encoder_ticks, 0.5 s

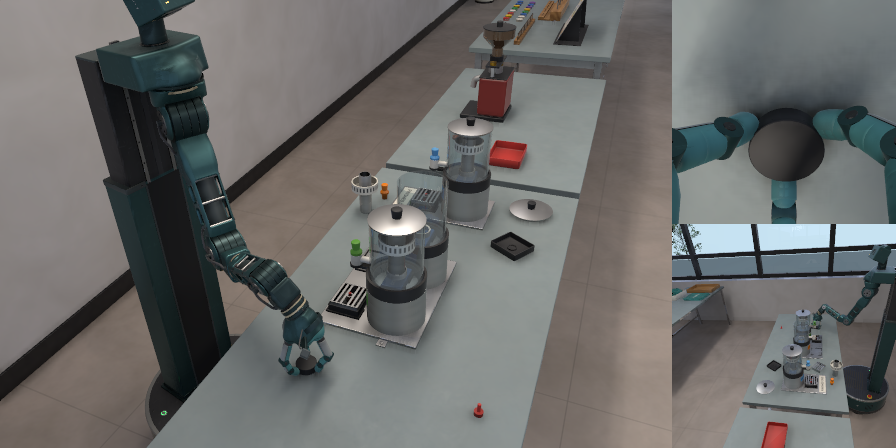R joints 20 20 93 22 -79 149, 528 -123 16, 0 0 -100, -97 -24 0, 43, tips 0 -28 152, 26 15 152, -27 16 152. Torso joints 611. Base. Camera 1209 -819 1008, -54 65 -54, 79 61 -5
2280,2276,3105,2294,1147,3738,43,0,-28,152,26,15,152,-27,16,152,611,0,0,2048

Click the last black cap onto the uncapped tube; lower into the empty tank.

2261,2270,3218,2291,1048,3766,27,0,3,135,-10,-5,128,10,-6,127,611,0,0,2048
